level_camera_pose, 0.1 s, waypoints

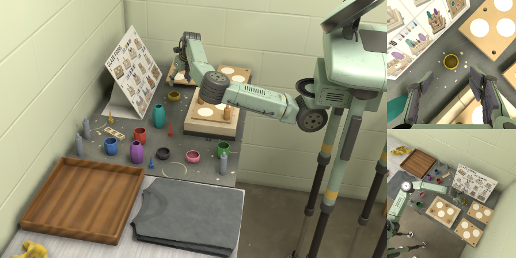R -32 1029 1789, -19 94 29, 82 -1 57, 78. Base. Camera 1158, 2 59 81, 100 -3 0
R492757697481594529582499557078 B500500500

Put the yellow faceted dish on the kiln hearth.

R488765704488597520586500551078
